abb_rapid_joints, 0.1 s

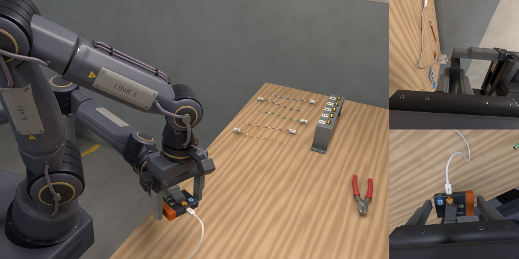R joints 44 -21 -13 123 -17 61 -116, 147 -446 132, 1 -1 -100, -90 43 -1, 93. L joints -27 100 62 74 23 25 -23, 157 -443 127, -59 -81 0, -1 0 100, 17. Torso joints 429. Camera -456 -742 689, 80 35 -49, 43 -90 5
T_ROB_R: MoveAbsJ [44.3,-21.1,-13.3,122.9,-17.4,61.0,-115.9], vmax, fine, tool0;
T_ROB_R: g_MoveTo 92.7;
T_ROB_L: MoveAbsJ [-27.3,99.5,62.5,74.3,23.3,25.1,-23.2], vmax, fine, tool0;
T_ROB_L: g_MoveTo 16.5;
Set_torso [428.6];

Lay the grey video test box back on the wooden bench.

T_ROB_R: MoveAbsJ [44.2,-21.2,-12.9,123.3,-17.3,60.9,-115.4], vmax, fine, tool0;
T_ROB_R: g_MoveTo 89.6;
T_ROB_L: g_MoveTo 0.3;
